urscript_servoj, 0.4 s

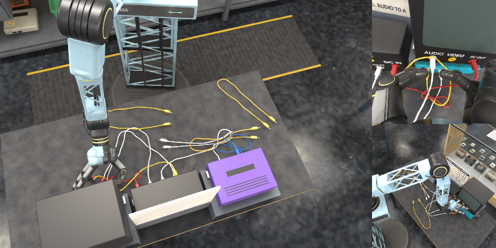R joints 9 63 -5 112 -25 -50 87, 816 -103 126, 79 11 -61, 25 -95 15, 24, tips 0 -25 158, 30 120 161, 0 22 160, -30 121 160. Torso joints 765. Base. Camera 1095 138 1374, -41 5 -91, 0 100 6
servoj([0.1621, 1.1048, -0.0956, 1.9557, -0.4286, -0.8789, 1.5153])
rq_move(215)
set_thumb([0.000, -0.025, 0.158])
set_index([0.030, 0.120, 0.161])
set_middle([0.000, 0.022, 0.160])
set_ring([-0.030, 0.121, 0.160])
set_torso([0.765])
set_base([0.000, 0.000, 0.0000])

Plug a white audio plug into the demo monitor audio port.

servoj([0.1596, 1.1038, -0.0914, 1.9426, -0.4286, -0.8635, 1.5189])
rq_move(207)
set_thumb([0.000, -0.027, 0.158])
set_index([0.030, 0.125, 0.157])
set_middle([0.000, 0.025, 0.160])
set_ring([-0.030, 0.125, 0.156])
set_base([0.000, 0.000, -0.0001])
